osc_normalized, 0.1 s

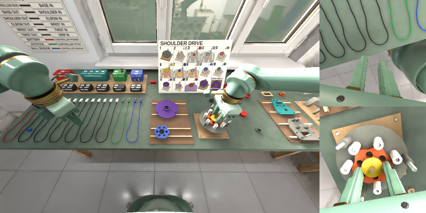R 485 -264 80, -1 0 -100, 100 0 -1, 35. L 416 304 158, 0 0 -100, -52 -85 0, 20. Base. Head 0 51. Camera 212 0 495, 63 0 -78, 0 -100 0

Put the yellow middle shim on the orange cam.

[0.000, 0.000, -0.009, 0.000, 0.000, 0.000, 0.51, 0.000, 0.000, 0.000, 0.000, 0.000, 0.000, 0.64, 0.000, 0.000, 0.000, 0.000, 0.000]
